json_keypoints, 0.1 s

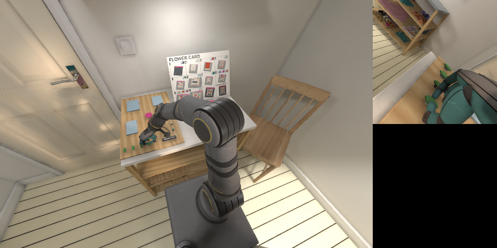R 394 215 16, 0 0 -100, 0 100 0, 3, tips 15 27 90, 15 49 92, 5 37 55. Base. Head -18 50. Camera 13 136 579, 61 -20 -77, -31 -95 0
{"arm": {"points": [393.7, 215.0, 135.9, 394.2, 203.3, 16.0, 394.1, 226.3, 15.9], "thumb": [14.5, 27.2, 90.3], "index": [15.4, 49.1, 91.8], "middle": [5.3, 36.7, 55.5]}, "base": [0.0, 0.0, 0.000], "head": [-0.313, 0.873]}

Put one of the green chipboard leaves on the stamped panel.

{"arm": {"points": [394.1, 214.4, 139.5, 394.5, 204.3, 19.5, 394.5, 224.3, 19.5], "thumb": [14.5, 30.2, 89.2], "index": [16.1, 44.8, 89.9], "middle": [5.3, 36.6, 54.9]}, "head": [-0.311, 0.873]}
